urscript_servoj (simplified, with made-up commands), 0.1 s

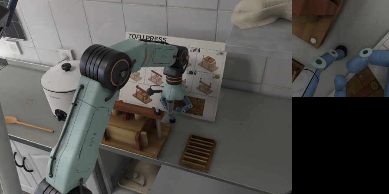R joints -3 21 85 -5 73 -12, 472 9 21, -21 -8 -98, 93 28 -22, 10, tips 0 0 147, 17 9 108, -16 9 108. Torso joints 123. Base. Camera -167 -479 774, 56 54 -63, 64 -76 -9
servoj([-0.0551, 0.3745, 1.4893, -0.0794, 1.2806, -0.2109])
rq_move(238)
set_thumb([0.000, 0.000, 0.147])
set_index([0.017, 0.009, 0.108])
set_middle([-0.016, 0.009, 0.108])
set_torso([0.123])
set_base([0.000, 0.000, 0.0000])

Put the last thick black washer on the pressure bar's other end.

servoj([-0.0209, 0.3819, 1.4792, -0.0819, 1.2801, -0.2449])
set_thumb([0.000, 0.001, 0.147])
set_index([0.017, 0.009, 0.109])
set_base([0.000, 0.000, -0.0001])
